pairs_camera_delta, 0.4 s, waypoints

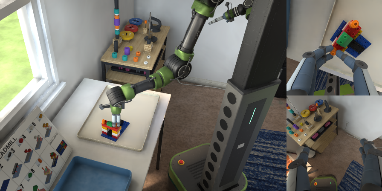R 522 -511 1931, -35 12 93, 89 -26 37, 126, tips 0 -75 146, 12 74 147, -12 74 147. L -141 145 1473, -5 82 58, -7 -58 81, 5, tips 0 12 145, 12 -10 147, -12 -9 146. Base. Camera 1166, 4 -77 -63

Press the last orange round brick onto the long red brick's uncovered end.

R: position x=+0 y=+0 z=+0 rotation rx=-0.1 ry=+0.0 rz=+0.0 | L: position x=+0 y=+6 z=+5 rotation rx=-0.5 ry=-0.2 rz=+0.2 grip=-5 thumb thumb_x=+0 thumb_y=-7 thumb_z=-3 index index_x=+0 index_y=+7 index_z=-3 middle middle_x=+0 middle_y=+4 middle_z=-2 | base forward=+0 left=+0 turn_left=+0.0
